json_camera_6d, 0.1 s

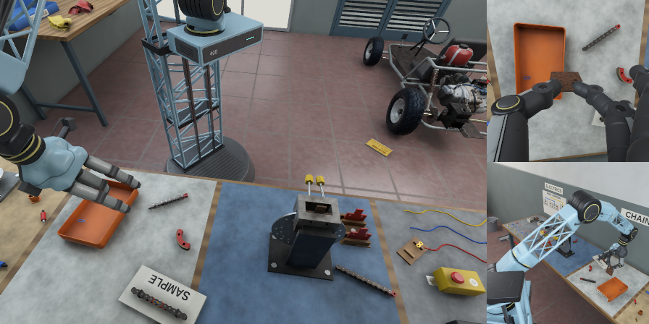R -360 65 592, 10 48 87, 98 13 -18, 14, tips 0 -21 175, 30 95 176, 0 16 178, -30 95 176. Camera 676, 3 -67 -74
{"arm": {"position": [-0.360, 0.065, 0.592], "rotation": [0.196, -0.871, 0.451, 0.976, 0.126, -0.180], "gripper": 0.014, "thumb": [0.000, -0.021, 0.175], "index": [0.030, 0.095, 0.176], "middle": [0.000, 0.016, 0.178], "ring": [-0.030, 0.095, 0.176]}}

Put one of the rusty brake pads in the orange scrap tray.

{"arm": {"position": [-0.406, 0.072, 0.608], "rotation": [0.198, -0.881, 0.429, 0.975, 0.131, -0.181], "gripper": 0.000, "thumb": [0.000, -0.006, 0.170], "index": [0.030, 0.095, 0.176], "middle": [0.000, -0.007, 0.167], "ring": [-0.030, 0.095, 0.176]}}
